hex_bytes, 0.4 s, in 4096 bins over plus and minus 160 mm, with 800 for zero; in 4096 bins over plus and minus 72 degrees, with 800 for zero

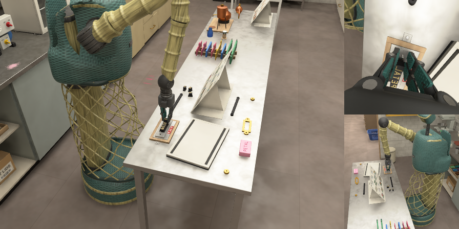R -38 1093 1446, 1 100 1, 95 0 -30, 21. Base. Camera 1149, 0 60 80, 100 1 0

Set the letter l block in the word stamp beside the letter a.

79C81182F800800800E45800800800
